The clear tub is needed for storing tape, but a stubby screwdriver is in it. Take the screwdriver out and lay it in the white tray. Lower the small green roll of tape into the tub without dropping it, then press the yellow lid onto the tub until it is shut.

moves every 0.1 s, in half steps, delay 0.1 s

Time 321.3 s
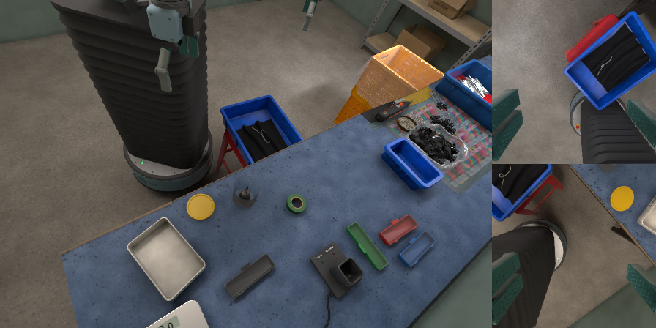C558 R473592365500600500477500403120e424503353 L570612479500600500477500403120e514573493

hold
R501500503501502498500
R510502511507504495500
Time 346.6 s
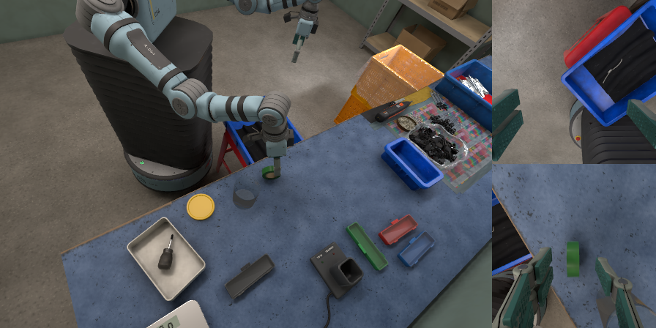C558 R543652347526597501503500400050e477617370 L570644479500600500477500403120e514606493

R500544500
R498532499
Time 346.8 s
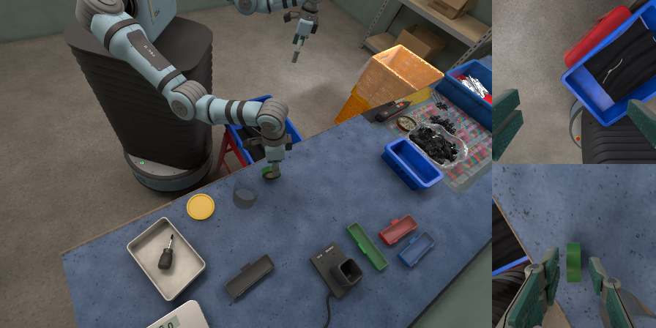C558 R543657347526597501503501400036e476619370 L570644479500600500477500403120e514606493

hold
hold
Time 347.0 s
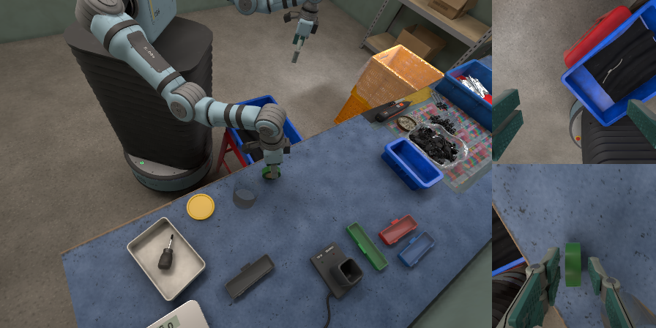C558 R543660347526597501503501400036e475620371 L570644479500600500477500403120e514606493

hold
R500500500500500500464
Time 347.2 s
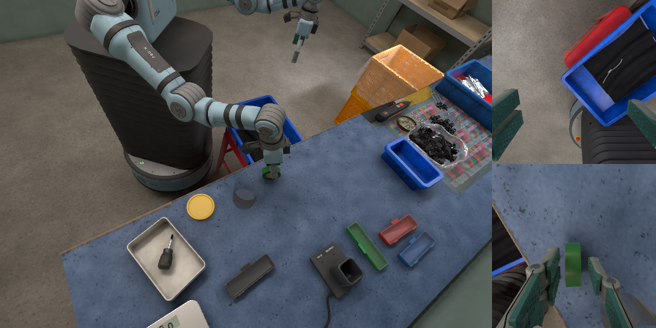C558 R543660347526596501503500400036e475621371 L570644479500600500477500403120e514606493

hold
hold
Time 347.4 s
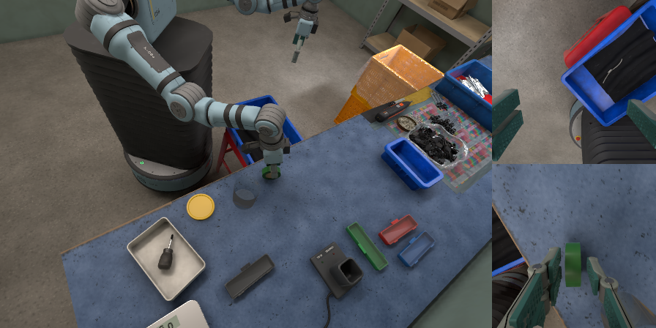C558 R543660347526597501503501400026e475621371 L570644479500600500477500403120e514606493

hold
hold
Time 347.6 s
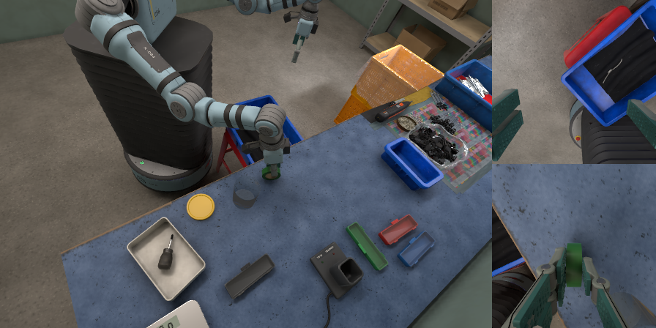C558 R543660347526597501503501400019e475621371 L570644479500600500477500403120e514606493

hold
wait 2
R499474502
